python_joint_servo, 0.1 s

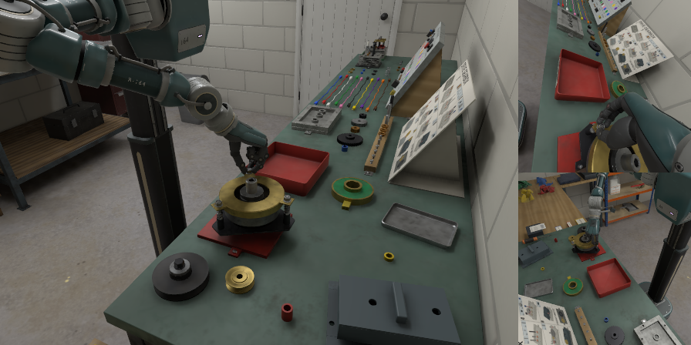R joints 101 80 -133 127 72 -27 -3, 378 -201 120, 0 0 -100, 61 79 0, 6, tips 15 37 124, 24 56 125, 6 58 125, -10 42 57, -22 42 51. Torso joints 824. Base. Camera 713 -849 534, -37 78 -51, 91 42 -2
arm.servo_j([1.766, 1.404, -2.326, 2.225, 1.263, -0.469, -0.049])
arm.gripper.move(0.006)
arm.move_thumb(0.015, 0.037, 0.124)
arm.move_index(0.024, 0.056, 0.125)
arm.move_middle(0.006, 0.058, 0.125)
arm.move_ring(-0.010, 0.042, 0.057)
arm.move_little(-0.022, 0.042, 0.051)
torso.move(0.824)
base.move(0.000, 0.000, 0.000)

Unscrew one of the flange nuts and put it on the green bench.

arm.servo_j([1.779, 1.357, -2.320, 2.135, 1.718, -0.514, -0.646])
arm.gripper.move(0.000)
arm.move_thumb(0.016, 0.049, 0.119)
arm.move_index(0.023, 0.049, 0.123)
arm.move_middle(0.006, 0.051, 0.121)
arm.move_ring(-0.010, 0.042, 0.056)
arm.move_little(-0.021, 0.041, 0.052)
